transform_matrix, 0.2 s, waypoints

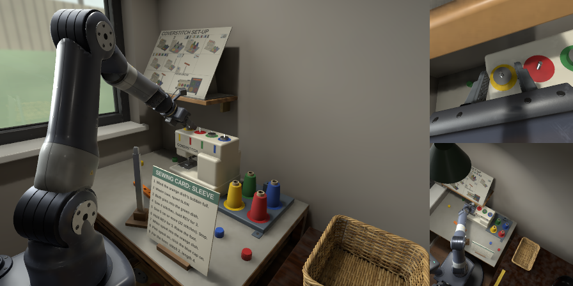R 621 199 251, 78 0 -63, 0 -100 0, 48. Base. Camera -62 -491 520, 73 59 -33, 64 -77 4
matrix: 0.631 0.000 0.776 0.621 0.003 -1.000 -0.003 0.199 0.776 0.004 -0.631 0.251; gripper: 0.048
base: 0.000 0.000 0.000

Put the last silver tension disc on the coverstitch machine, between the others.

matrix: 0.631 -0.001 0.776 0.616 0.002 -1.000 -0.002 0.201 0.776 0.003 -0.631 0.260
